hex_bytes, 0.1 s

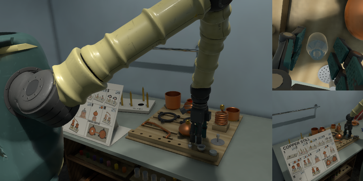R 250 590 959, -1 100 0, 55 1 84, 52. Camera 1397, -2 34 94, 100 6 0

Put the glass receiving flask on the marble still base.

7F78048028097E7803E47
